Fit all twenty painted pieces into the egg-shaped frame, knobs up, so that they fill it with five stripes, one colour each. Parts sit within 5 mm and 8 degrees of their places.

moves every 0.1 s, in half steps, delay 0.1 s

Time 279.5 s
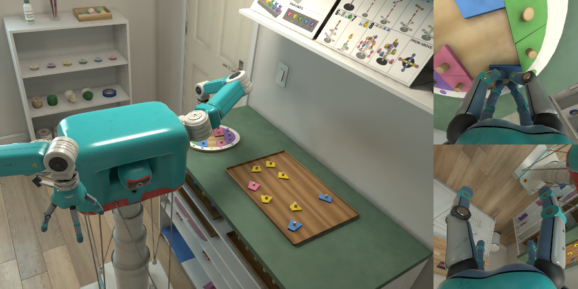C534 R420688427500600500587500549126t500427623i572500623m500572623r428500623e349648427 L500760673500600500417500445006t500510623i509500623m500490623r490500623e538671621

hold
hold
L500498500
hold
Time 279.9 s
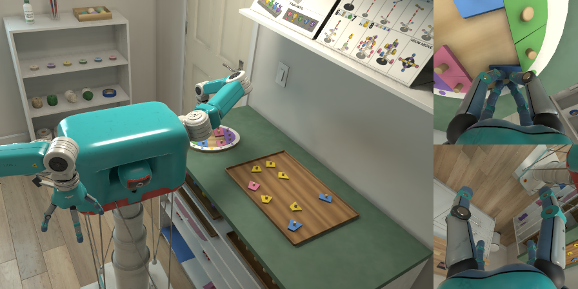C534 R420688427500600500587500549126t500427623i572500623m500572623r428500623e349648427 L500760673500600500417500445006t500510623i509500623m500490623r490500623e538672622

Lt500491495i487500493m500514492r513500493
Lt500497499i495500498m500505498r505500498
Lt500501500i501500500m500499500r499500500
Lt500502500i502500500m500498500r498500500
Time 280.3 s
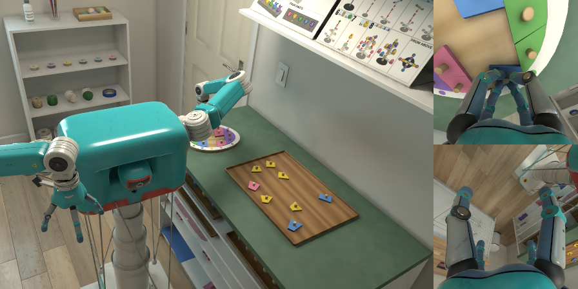C534 R420688427500600500587500549126t500427623i572500623m500572623r428500623e349648427 L500760673500600500417500445007t500510623i510500623m500490624r489500623e538672622

Lt500503499i503500499m500497499r497500499
Lt500503499i503500499m500497499r497500499
hold
Lt500501500i502500500m500497500r499500500
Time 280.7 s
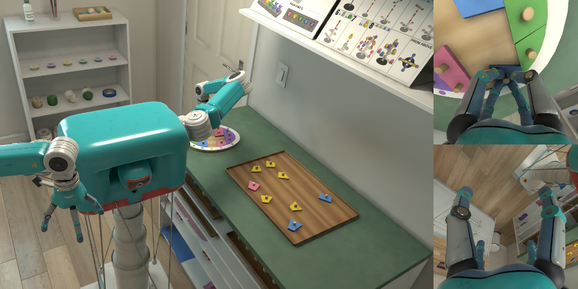C534 R420688427500600500587500549126t500427623i572500623m500572623r428500623e349648427 L500760673500600500417500445013t500513623i512500623m500487623r487500622e538672622

L500496500t500503501i504500501m500496501r497500501
L503482495
L510468488m500498500
L521458472500502500500
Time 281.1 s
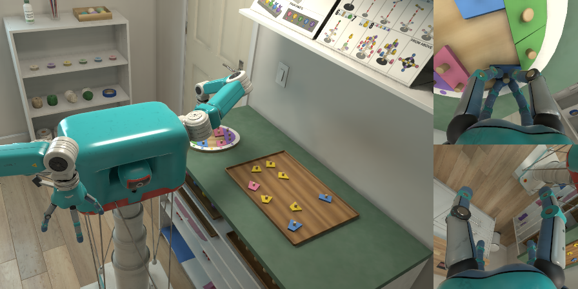C534 R420688427500600500587500549126t500427623i572500623m500572623r428500623e349648427 L500759672500600500417500445019t500516623i516500623m500484623r484500623e539671621

L534458453500506500500
L550464432500510500500
L563474413498512500500
L569484402498516500500
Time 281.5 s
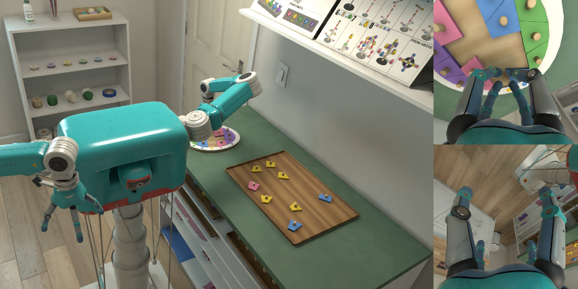C534 R420688427500600500587500549126t500427623i572500623m500572623r428500623e349648427 L508751663500600500415501448021t500517623i517500623m500483623r483500623e550668611

L573494397500518500500
L574500393500518500500e568508384
L573500391498520500500
L572498393498520500500
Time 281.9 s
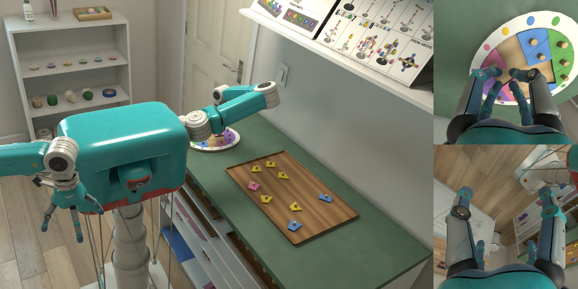C534 R420688427500600500587500549126t500427623i572500623m500572623r428500623e349648427 L524749641500600501409501459021t500517623i517500623m500483623r483500623e566668589

L574498393498522500500
L571498391500522500500
L571498389500524500500
L569498390498524498500
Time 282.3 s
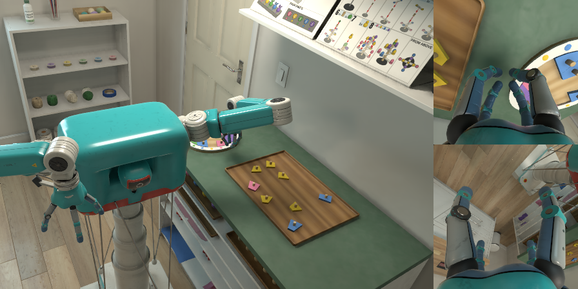C534 R420688427500600500587500549126t500427623i572500623m500572623r428500623e349648427 L540749617500600501403500474021t500517623i517500623m500483623r483500623e573668559

L568498392498524498500
L568498392498522500500
L567498390500522500500
L567498388500524500500
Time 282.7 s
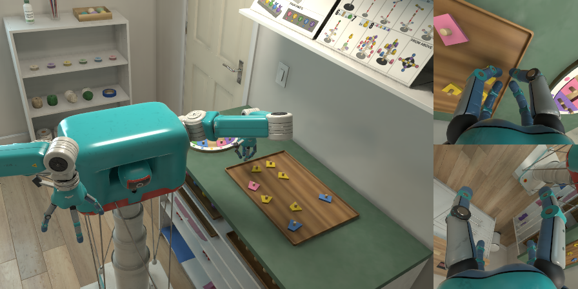C534 R420688427500600500587500549126t500427623i572500623m500572623r428500623e349648427 L555749593500600500400500492021t500517623i517500623m500483623r483500623e567666528

L567498388498524498500
L565500388498524498500
L563500389500522500500
L563498387500522500500
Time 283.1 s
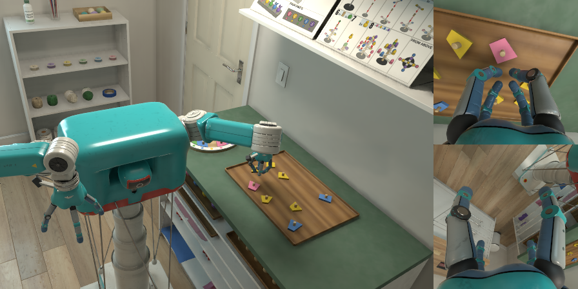C534 R420688427500600500587500549126t500427623i572500623m500572623r428500623e349648427 L569749569500600500400500510021t500517623i517500623m500483623r483500623e553664506

L562498385498522500500
L562498385498520498500
L560498385498518498500
L558500386498518500500
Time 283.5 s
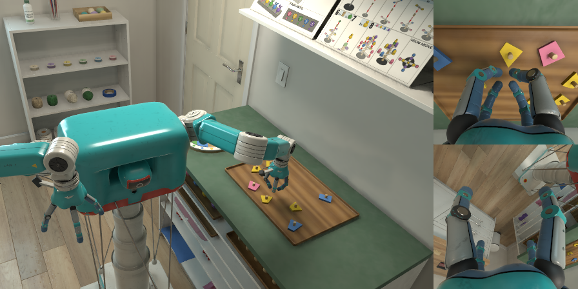C534 R420688427500600500587500549126t500427623i572500623m500572623r428500623e349648427 L583749544500600500403500525021t500517623i517500623m500483623r483500623e539666494

L557504388498516500500e481518483
L549512402500514498500e490518490
L538518420500510498500e497524492
L526522442498506500500e503528495
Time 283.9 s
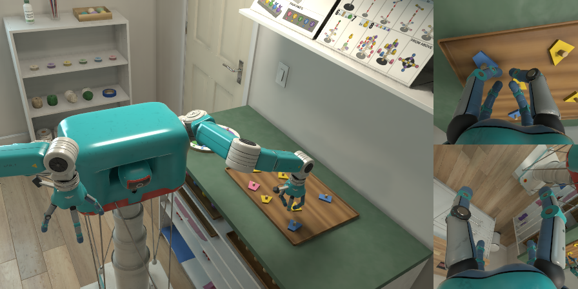C534 R420689427500600500587500549126t500427623i572500623m500572623r428500623e349648427 L595750520500600500407500537021t500517623i517500623m500483623r483500623e535670490

L517522462498504500500
L511518482
L505512493e499522496
Le497524494
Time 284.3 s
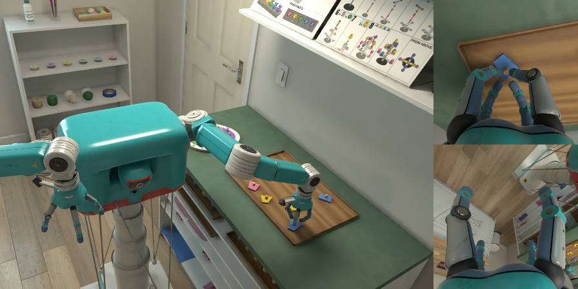C534 R420688427500600500587500549126t500427623i572500623m500572623r428500623e349648427 L600755511500600500408500540021t500517623i517500623m500483623r483500623e536675489

hold
L498498502
hold
hold
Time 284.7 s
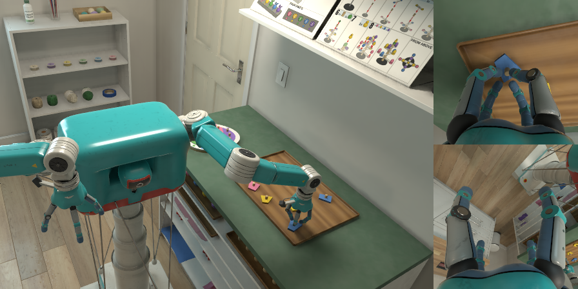C534 R420689427500600500587500549126t500427623i572500623m500572623r428500623e349648427 L600756510500600500408500540021t500517623i517500623m500483623r483500623e535678488

L497504505
L493510507
L495516505
L498518502t500495500i495500500m500504500r504500500
L498514500m500505500r505500500
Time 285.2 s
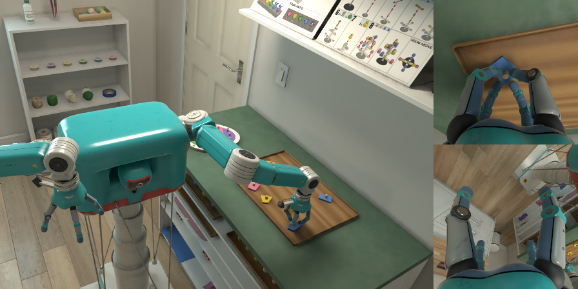C534 R420689427500600500587500549126t500427623i572500623m500572623r428500623e349648427 L599758511500600500408500540021t500517623i517500623m500483623r483500623e535679488

L498506502t500494500i494500500m500505500r505500500
L500500502t500494500i494500500m500505500r505500500
L500498502t500495500i494500500m500505500r505500500
Lt500499500i494500500m500503500r506500500
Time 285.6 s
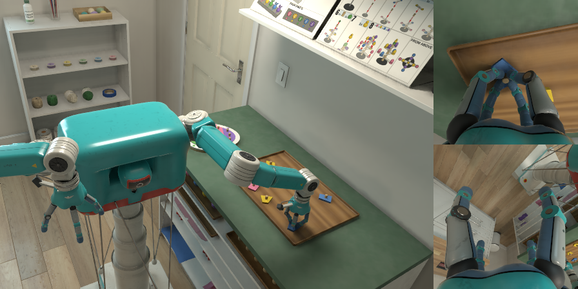C534 R420689427500600500587500549126t500427623i572500623m500572623r428500623e349648427 L599761511500600500408500540010t500511624i512500624m500487623r488500623e535681488

Lt500496497i494500496m500506497r506500497
Lt500491494i487500491m500513492r512500492
Lt500486492i481500487m500518488r518500488
L500496500m500518489r518500488
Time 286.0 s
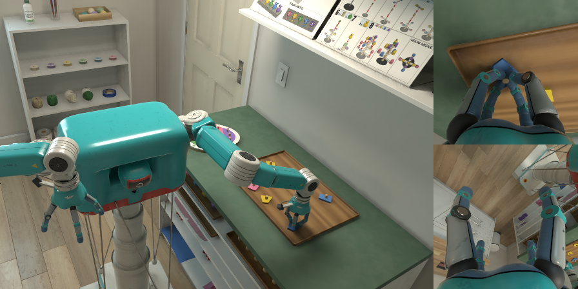C534 R420689427500600500587500549126t500427623i572500623m500572623r428500623e349648427 L599761511500600500408500540007t500509623i510500623m500489623r489500623e535681488

L498492500t500488493
L498486502
L499474506
L496462513500498500500
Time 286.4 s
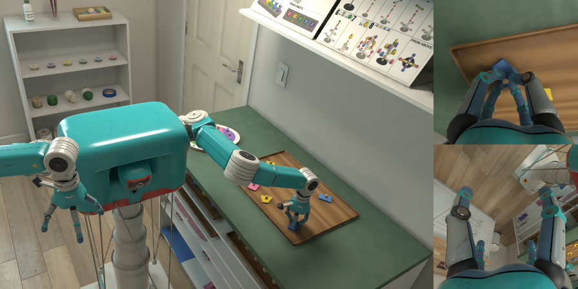C534 R420689427500600500587500549126t500427623i572500623m500572623r428500623e349648427 L599760511500600500408500540006t500509623i510500623m500489623r490500623e535680488

L489454528500494500500
L480448546500488500500
L471452573500480500500
L462462594500474500500
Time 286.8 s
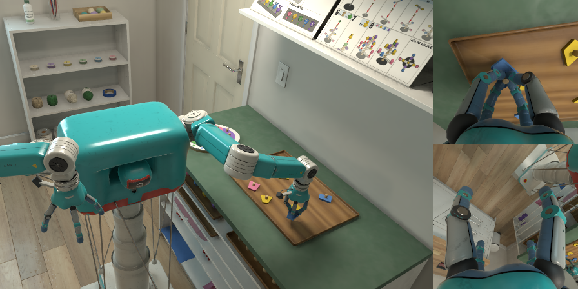C534 R420689427500600500587500549126t500427623i572500623m500572623r428500623e349648427 L596750519500600500406500534006t500509623i510500623m500489623r490500623e534674488

L455478610500468500500
L450490615500462500500
L448496617500456500500
L446496618500454502500
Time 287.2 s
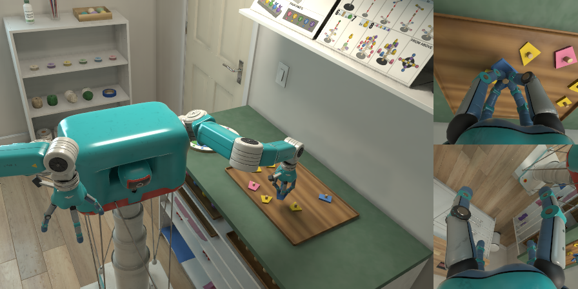C534 R420689427500600500587500549126t500427623i572500623m500572623r428500623e349648427 L587746539501600499401501513006t500509623i510500623m500489623r490500623e538669491

L442498616502452502500e552492541
L440498615502452500500
L439496613500450500500
L437496613500448500500
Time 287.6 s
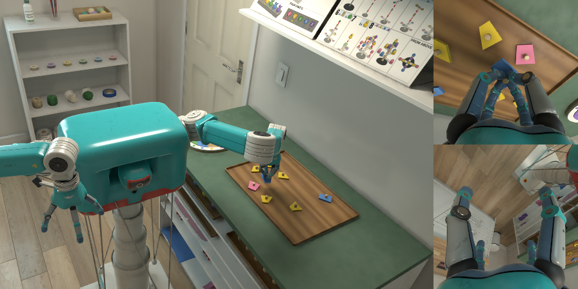C534 R420689427500600500587500549126t500427623i572500623m500572623r428500623e349648427 L575746563500600500403500477006t500509623i510500623m500489623r490500623e549668501

L435498612500446500500
L433498610500446500500
L432498608500446502500
L430498608502446502500
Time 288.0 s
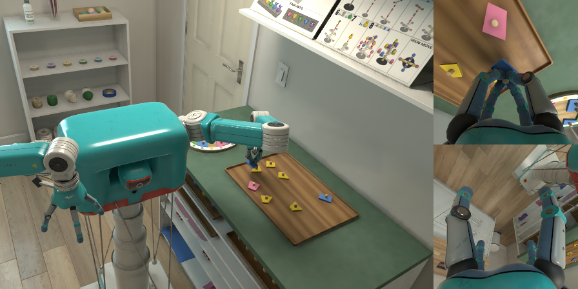C534 R420688427500600500587500549126t500427623i572500623m500572623r428500623e349648427 L560746590500600499422500437006t500509623i510500623m500489623r490500623e564669519

L428498607502446500500
L428498605500446500500
L425498603500448500500
L423498602502450500500
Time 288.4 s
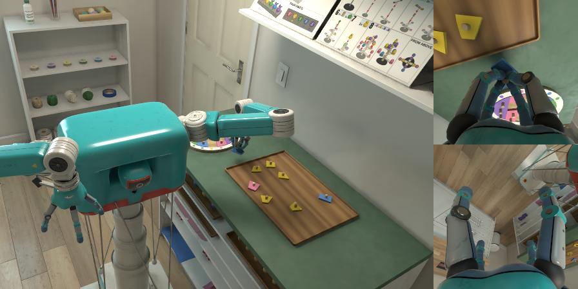C534 R420688427500600500587500549126t500427623i572500623m500572623r428500623e349648427 L544746613500600499453500412006t500509623i510500623m500489623r490500623e574671547

L421496600502450500500
L420496598500452500500
L418498598500454500500
L418500596500458500500
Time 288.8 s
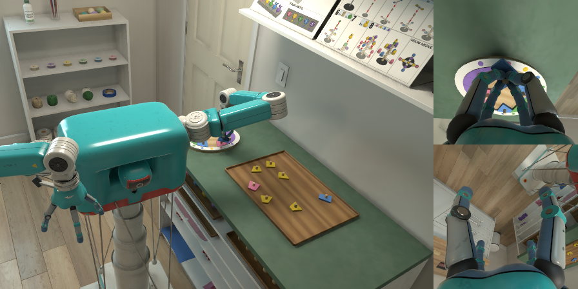C534 R420688427500600500587500549126t500427623i572500623m500572623r428500623e349648427 L529746632501600500484500401006t500509623i510500623m500489623r490500623e571670577

L416502595500460500500
L417506592502464502500
L427516579502470502500
L442526561502478500500
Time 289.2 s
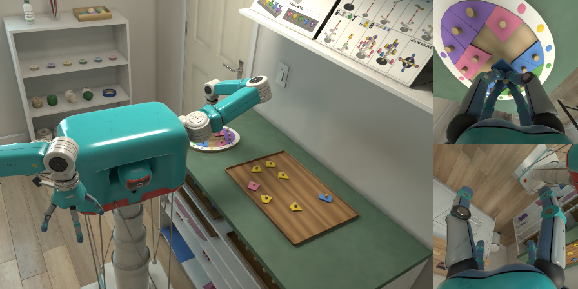C534 R420688427500600500587500549126t500427623i572500623m500572623r428500623e349648427 L509748654500600500517500401006t500509623i510500623m500489623r490500623e557667603

L461530542500488500500
L474530525500494500500
L488522512
L495512505
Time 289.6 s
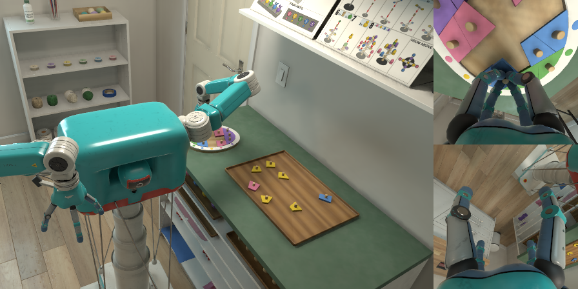C534 R420688427500600500587500549126t500427623i572500623m500572623r428500623e349648427 L501754662500600499525499403006t500509623i510500623m500489623r490500623e546668615

L500506500
L500502500
hold
hold
